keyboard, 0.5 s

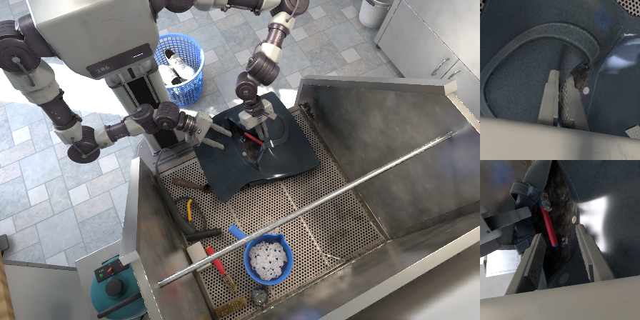R -68 1052 488, 83 54 -16, -52 61 -60, 46. L 69 1059 497, 28 86 -42, -84 1 -54, 7. Camera 1142, -2 93 37, 100 2 0

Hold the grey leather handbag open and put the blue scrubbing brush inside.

R> a10 r20 s5 j1 z11 L> x3
